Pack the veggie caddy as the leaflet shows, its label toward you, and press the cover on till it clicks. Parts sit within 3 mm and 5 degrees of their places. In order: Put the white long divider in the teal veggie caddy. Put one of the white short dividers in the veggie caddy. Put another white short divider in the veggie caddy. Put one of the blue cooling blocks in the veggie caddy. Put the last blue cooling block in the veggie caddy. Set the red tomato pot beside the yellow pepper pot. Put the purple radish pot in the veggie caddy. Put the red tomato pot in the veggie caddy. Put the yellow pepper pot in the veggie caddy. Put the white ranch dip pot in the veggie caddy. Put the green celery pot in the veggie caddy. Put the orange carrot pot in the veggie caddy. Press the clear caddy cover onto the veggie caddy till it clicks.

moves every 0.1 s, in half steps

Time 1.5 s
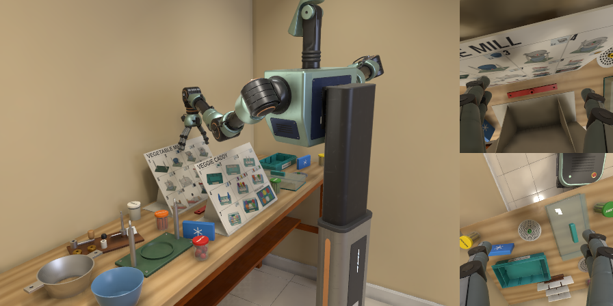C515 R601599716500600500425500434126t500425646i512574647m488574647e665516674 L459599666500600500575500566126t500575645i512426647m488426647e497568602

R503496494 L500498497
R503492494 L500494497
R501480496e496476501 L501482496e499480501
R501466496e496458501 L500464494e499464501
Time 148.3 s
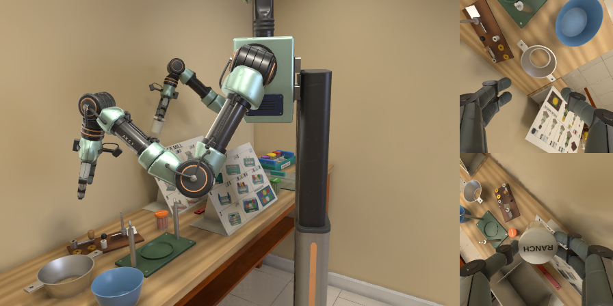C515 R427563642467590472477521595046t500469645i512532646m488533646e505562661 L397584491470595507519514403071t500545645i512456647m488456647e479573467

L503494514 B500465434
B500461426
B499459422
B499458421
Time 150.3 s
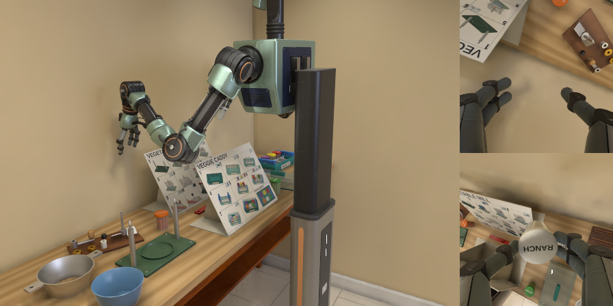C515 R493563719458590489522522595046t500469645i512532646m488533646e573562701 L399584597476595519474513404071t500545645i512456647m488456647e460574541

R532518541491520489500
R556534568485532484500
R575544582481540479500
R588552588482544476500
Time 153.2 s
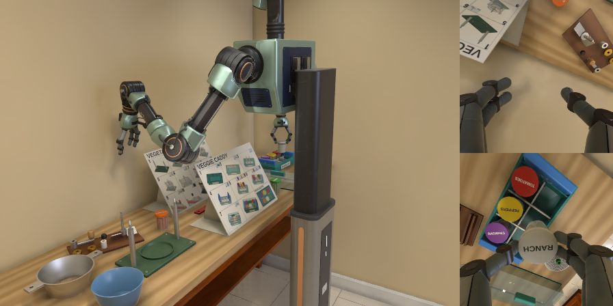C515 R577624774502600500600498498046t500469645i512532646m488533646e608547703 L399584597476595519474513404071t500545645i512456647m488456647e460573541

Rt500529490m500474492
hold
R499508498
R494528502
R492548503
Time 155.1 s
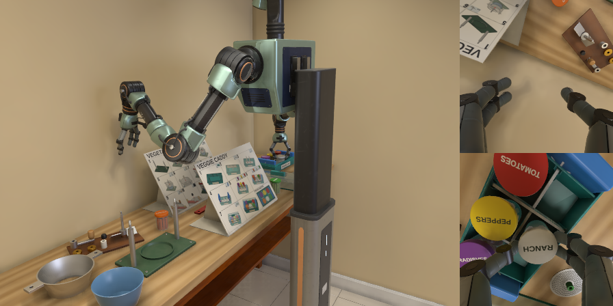C515 R576647775502600500600498498046t500469645i512532646m488532646e589557703 L399584597476595519474513404071t500545645i512456647m488456647e460573541

hold
hold
R503498501
hold
R503498501
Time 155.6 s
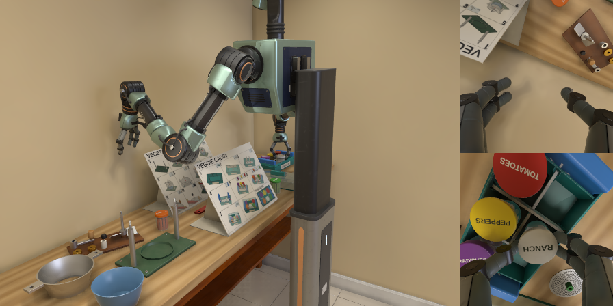C515 R576647776502600500600498498046t500469645i512532646m488532646e588557704 L399584597476595519474513404071t500545645i512456647m488456647e460573541

R502498499
hold
hold
Rt500522494i500481495m500480495
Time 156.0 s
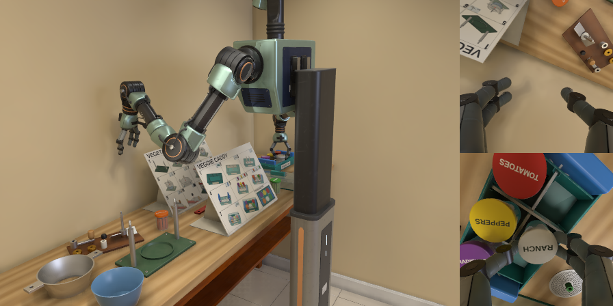C515 R576647776502600500600498498046t500469645i512532646m488532646e588556704 L399584597476595519474513404071t500545645i512456647m488456647e460573541

Rt500508499i500493499m500493499
Rt500499500i500501500m500501500
Rt500498500i500502500m500502500
Rt500497500i500503500m500503500
Rt500497500i500504500m500504500
Rt500488500i500511500m500511500
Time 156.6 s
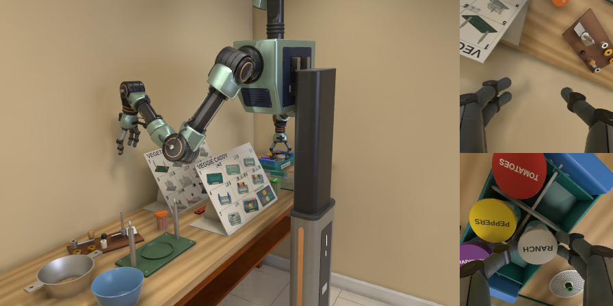C515 R576648776502600500600498498055t500464645i512536646m488537647e588556704 L399584597476595519474513404071t500545645i512456647m488456647e460574541

R501496497t500490500i500509500m500509500
Rm500506500
hold
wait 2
R501492497
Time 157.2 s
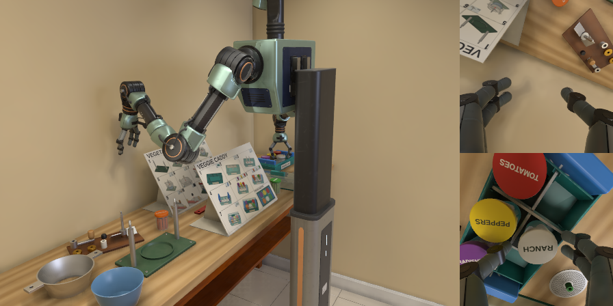C515 R576648776502600500600498498071t500455645i512544646m488544647e588556704 L399584597476595519474513404071t500545645i512456647m488456647e460573541

R501470497
R499448496500498500500
R489434483498484501500
R474432471497466499500
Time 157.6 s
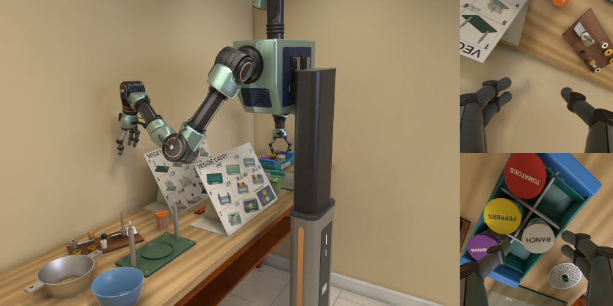C515 R575639775502600500600498502071t500455645i512544646m488544647e597555703 L399584597476595519474513404071t500545645i512456647m488456647e460573541

R462454456493448497500
R452478445493436497500
R449496436493430497500
R455500434493430497500
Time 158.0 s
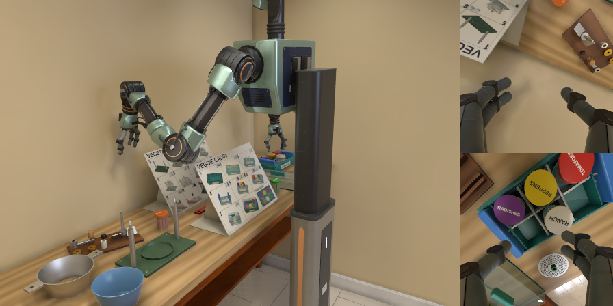C515 R567633765505600498590496543071t500455645i512544646m488544647e603556699 L399584597476595519474513404071t500545645i512456647m488456647e460573541

R461502430493430497500
R466502426493430497500
R469504420492430498500
R471506419492430498500
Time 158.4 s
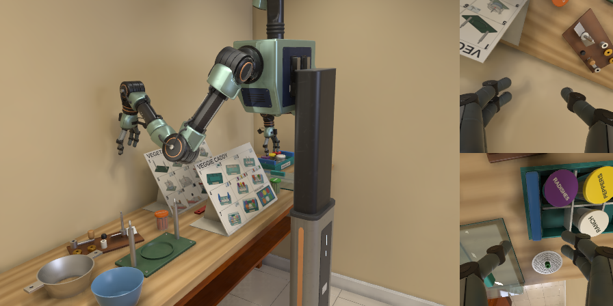C515 R559634750509600497558497581071t500455645i512544646m488544647e607560694 L399584597476595519474513404071t500545645i512456647m488456647e460573541

R475506418493430500500
R478506414493430500500
R483506411494430502500
R484504410494432502500
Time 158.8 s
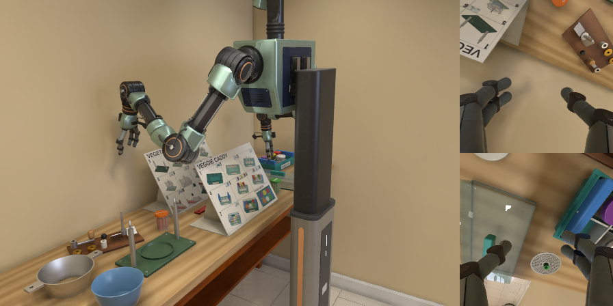C515 R555636733511599498512501599071t500455645i512544646m488544647e612563687 L398584597476595519474513404071t500545645i512456647m488456647e460573541

R487504406494430502500
R488502405495430503500
R492500403494432506500
R495498401494430506500
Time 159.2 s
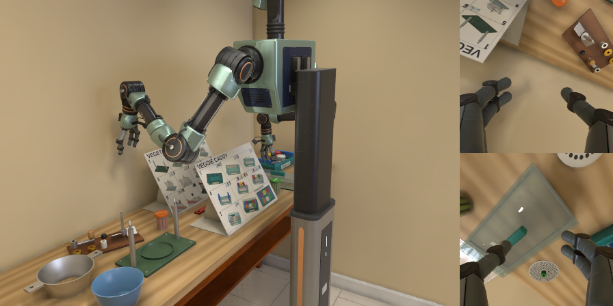C515 R553637714509600500463504593071t500455645i512544646m488544647e617566678 L399584597476595519474513404071t500545645i512456647m488456647e460573541

R497496400494430506500
R498492398494430506500
R502488396495428508500
R505484397498430508500
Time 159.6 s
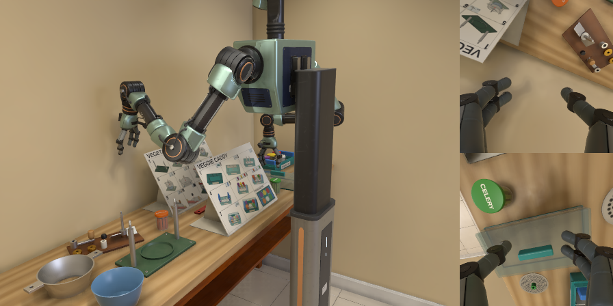C515 R552635693505600500423504563071t500455645i512544646m488544647e624567666 L399584597476595519474513404071t500545645i512456647m488456647e460573541

R509478396498430508500
R512480401498434508500
R515504414499442506500
R515532431501454504500
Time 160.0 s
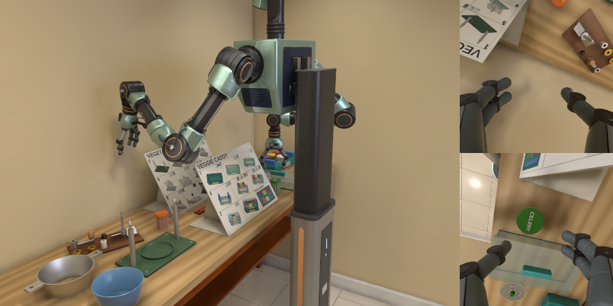C515 R555633674499600500402499521071t500455645i512544646m488544647e629567646 L399584597476595519474513404071t500545645i512456647m488456647e460573541

R508546461501474502500
R505544485
R502528499
hold
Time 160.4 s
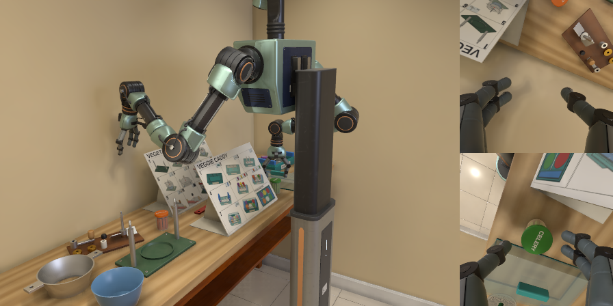C515 R556641669498600500400498510071t500455645i512544646m488544647e627569633 L398584597476595520474513404071t500545645i512456647m488456647e460573541

hold
hold
R503512501t500503500i500497500m500497500
R505528504t500507500i500495500m500495500
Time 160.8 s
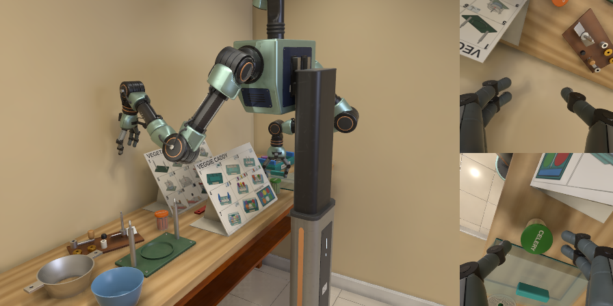C515 R556642669498600500401498510071t500455645i512543646m488544647e627569634 L399584597476595520474513404071t500545645i512456647m488456647e460573541

R503534505t500503500i500497500m500497500
R501528502t500509500i500493500m500493500
R502516499t500499500i500501500m500500501
Ri500501500m500501500
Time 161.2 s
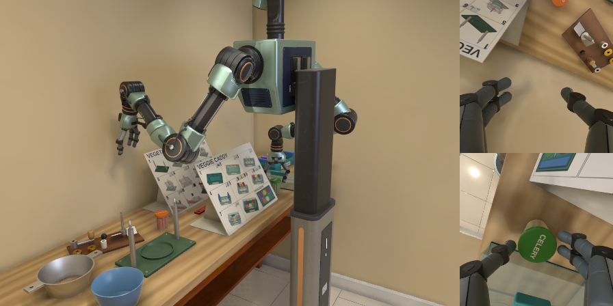C515 R556648670498600500401498510058t500462645i512538646m488538647e625570633 L398584597476595519474513404071t500545645i512456647m488456647e460573541

R503500498
hold
hold
hold
R501500502
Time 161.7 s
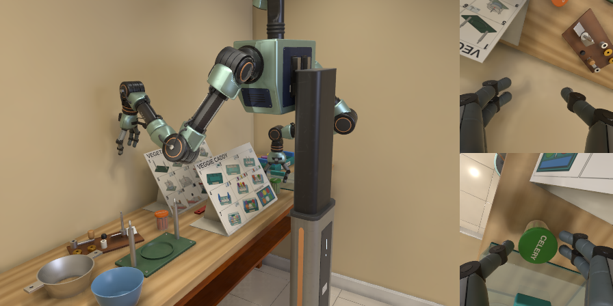C515 R556648670498600500401498510064t500459645i512540646m488541647e625570632 L398584597476595519474513404071t500545645i512456647m488456647e460573541

hold
hold
hold
Rt500505500i500495500m500495500 L512518492498500497500
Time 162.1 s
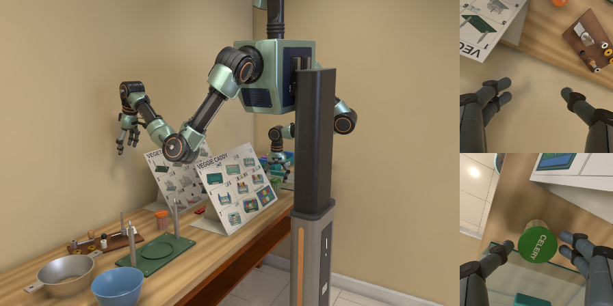C515 R556648670498600500401498510064t500459645i512540646m488541647e625570633 L399584597476595519474513404071t500545645i512456647m488456647e460573541

L523540488496502493500
Rt500505500i500495500m500495500 L536564479493504490500
Rt500505500i500495500m500495500 L548580471491504487500
Rt500505500i500495500m500495500 L559592466487504484500
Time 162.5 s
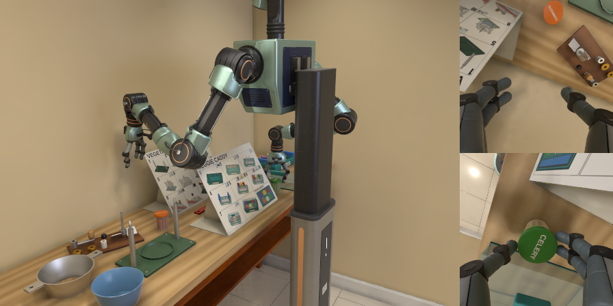C515 R556648670498600500401498510052t500465645i512534647m488535647e625570633 L407598592485598515473510404071t500545645i512456647m488456647e467577537

Rt500505500i500495500m500495500 L566594462486506483500
Rt500501500i500499500m500495500 L569592460487506484500
R501494502t500506499i500496499m500496499 L572588460486506485500
R502474499t500518495i500487497m500487497 L573590462487508487500
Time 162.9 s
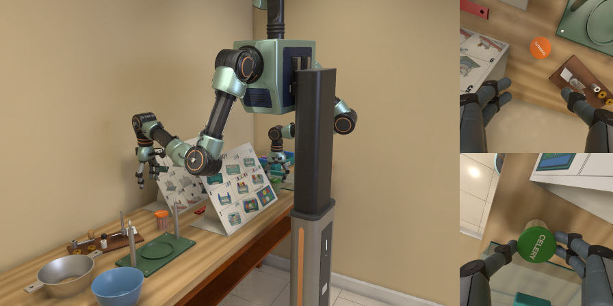C515 R556648670498600500401498510048t500467646i512533646m488532647e625570633 L421618584496600505469504405071t500545645i512456647m488456647e479582532

R497448502500496500500t500529490i500479494m500479494 L568592468489510490500
R475434516501480504500t500531489i500477494m500477494 L550594477493508493500
R449434535502460506500i500476493m500476493 L532590487
R428448554504442507500 L513574494
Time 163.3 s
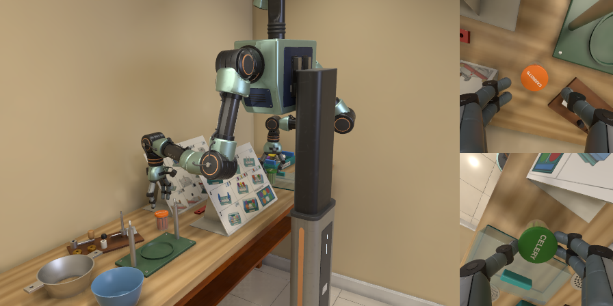C515 R549635674495600501401495491045t500469645i512532646m488532646e625571640 L430636580501600501465502406071t500545645i512456647m488456647e491585530

R418464568507432507500i500475493 L502552499
R416472576509428506500 L499526498
R417470582509424503500
R423468583513426501500 L502498499
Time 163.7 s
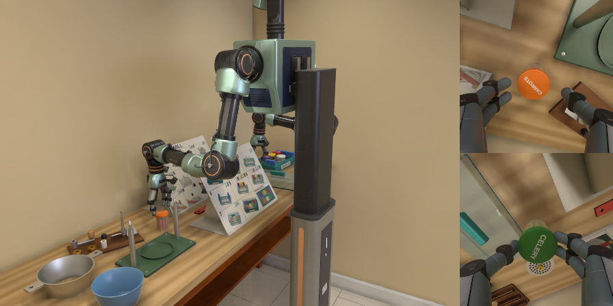C515 R532629690491600503418494443045t500469645i512532646m488532646e610579652 L430642580501600501465502406071t500545645i512456647m488456647e493585531

R426466584513426498500
R427464586512426497500 L502498499
R428462587511426495500
R433462584509428492500
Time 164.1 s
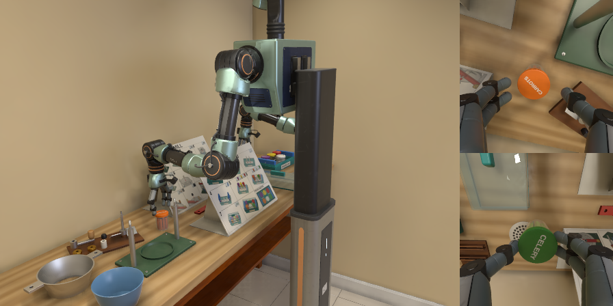C515 R516623708491599506457501410045t500469645i512532646m488532646e591583664 L430642580501600501465502406071t500545645i512456647m488456647e493585531

R432460580508426490500
R433462570502426489500
R437466560498426489500
R441472545493430490500
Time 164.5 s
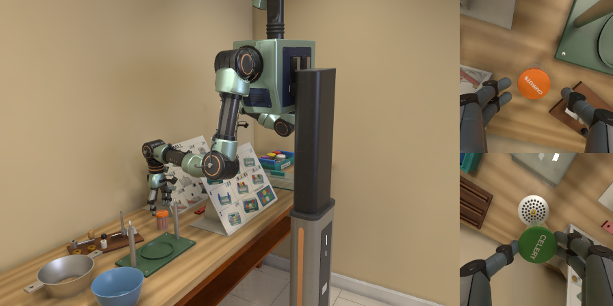C515 R502616722496600502508502400045t500469645i512532646m488532646e569580675 L430642580501600501465502406071t500545645i512456647m488456647e493585531

R445476533492436491500
R456482517490450492500
R473490506492466495500
R488494500496482498500
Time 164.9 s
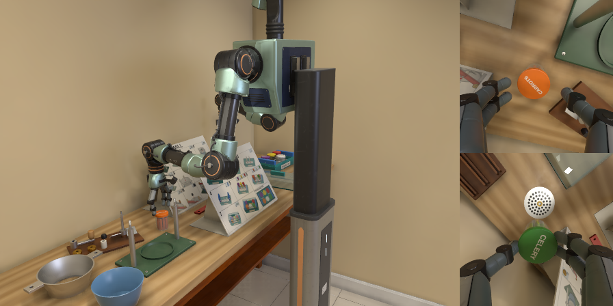C515 R494613725502600495539495408045t500469645i512532646m488532646e554575680 L430642580501600501465502406071t500545645i512456647m488456647e493585531

R499496498
hold
hold
hold
hold
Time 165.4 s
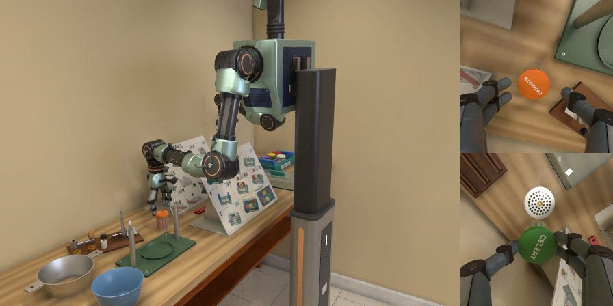C515 R494613725502600495540495408045t500469645i512532646m488532646e553574680 L430642580501600501465502406071t500545645i512456647m488456647e493585531

L500500500
L500500500
hold
hold
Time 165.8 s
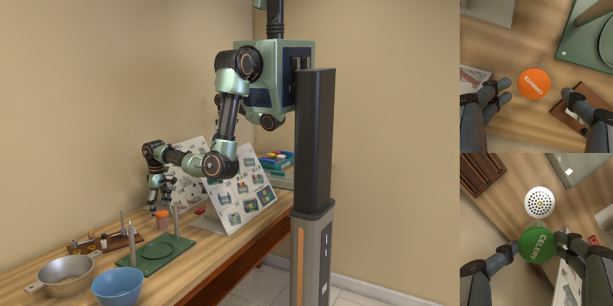C515 R494613725502600495540495408045t500469645i512532646m488532646e553575680 L430642580501600501465502406071t500545645i512456647m488456647e493585531

L502512499t500497500i500503500m500503500
L503526501t500493500i500505500m500505500
L503532501t500498500i500503500m500503500
L503526501t500492499i500506499m500506499
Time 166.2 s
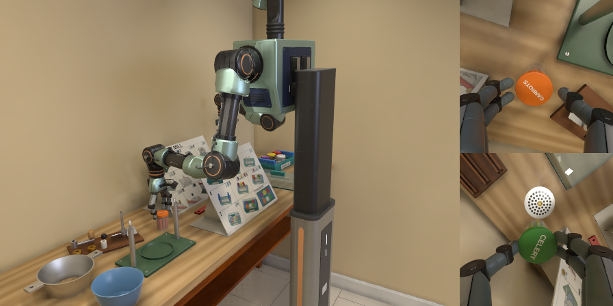C515 R494613725502600495540495408045t500469645i512532646m488532646e554575680 L430647581501600501465502406064t500540645i512460647m488460647e494586532

L503514501t500502500i500500499m500500499
Li500499500m500499500
hold
hold
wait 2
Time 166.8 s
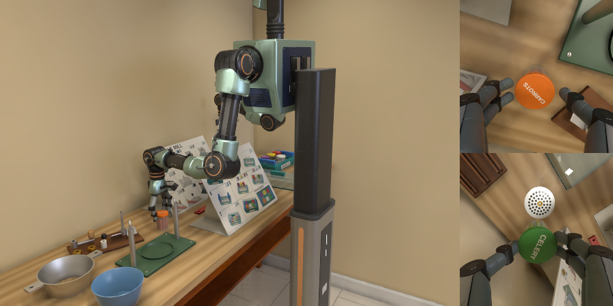C515 R494613725502600495540495408045t500469645i512532646m488532646e554575680 L430648581501600501465502406065t500542645i512459647m488459647e494586533

R489514498503492505500 Lt500495500i500505500m500505500
R475526497504484507500
R467524497505478504500 Lt500495500i500505500m500505500
R469508501506480501500 Lt500495500i500505500m500505500
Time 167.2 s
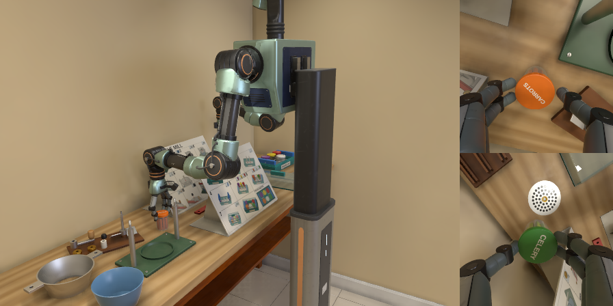C515 R490617725499600497548498412045t500469645i512532646m488532646e551575678 L430648581501600501465502406057t500538645i512464647m488463647e494586533

R481500500503486501500 Lt500495500i500505500m500505500
Lt500495500i500505500m500505500
Lt500495500i500501500m500505500
L503494498t500499500m500501500
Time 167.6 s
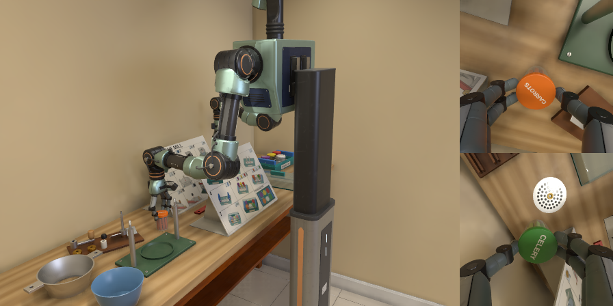C515 R487618725499600499554499416045t500469645i512532646m488532646e549574677 L430648581501600501465502406050t500534646i512467647m488468647e494586533

L503476498t500488497i500509498m500508498
L500452500500502500500t500477493i500519495m500517495
L490426507501506504500t500469489i500525493m500524493
L481410515501510509500
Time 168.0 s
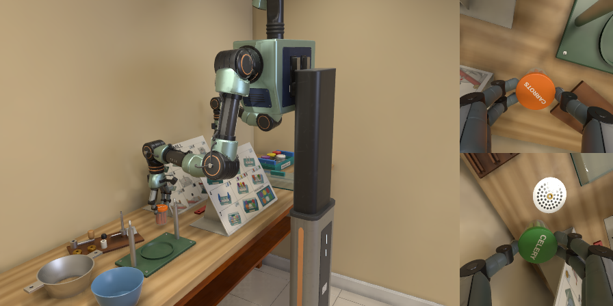C515 R487618725499600499553499415045t500469645i512532646m488532646e549574677 L430640581500600501463501407046t500532645i512468646m488469646e493586532

L469398530504516517500t500470489i500524493m500524493
L460396541503520522500
L454390547503520527500
L456390546504516528500
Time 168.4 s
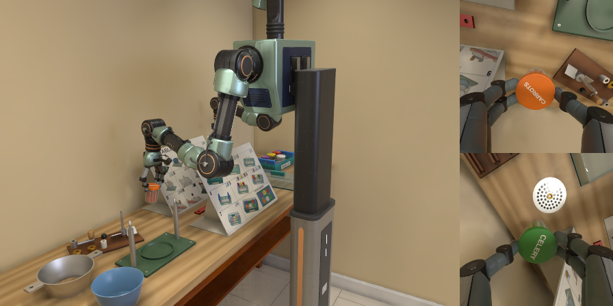C515 R487618725499600499553499415045t500469645i512532646m488532646e549574677 L421619589485599504452497412046t500531645i512468646m488469646e488585538

L461390542505512530500
L466386539506510532500
L471384533505506530500
L475382528507504529500
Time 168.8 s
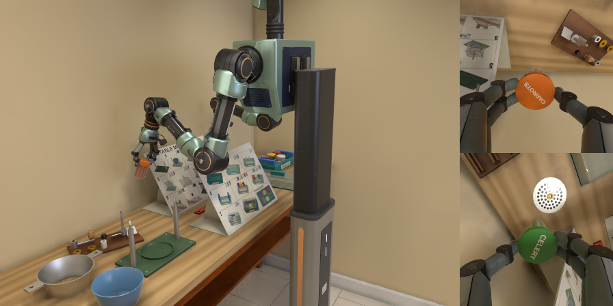C515 R487618725499600499553499415045t500469645i512532646m488532646e549574677 L413596597465593509447489416046t500531645i512468646m488469646e485585549

L481386522507504529500
L486396516507504526500
L492420510506502520500
L495442503504502514500
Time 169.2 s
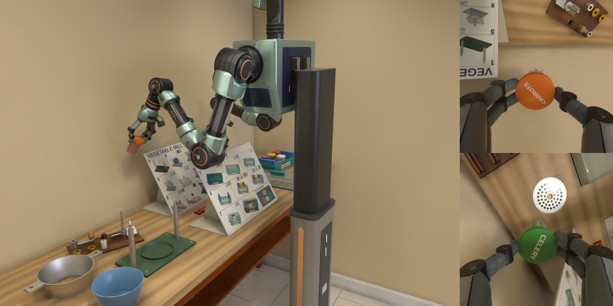C515 R487618725499600499553499415045t500469645i512532646m488532646e549574677 L409575601450585515448483416046t500531645i512468646m488469646e481583559

L499472498501500509500
hold
hold
hold
hold
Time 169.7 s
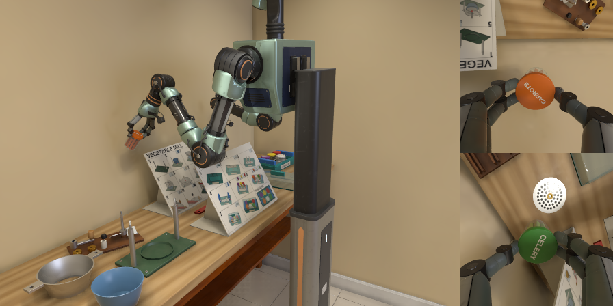C515 R487618725499600499553499415045t500469645i512532646m488532646e549574677 L408572601446583515448482416046t500531645i512468646m488469646e482582561

hold
L503498498
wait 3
B500497498
B500489493
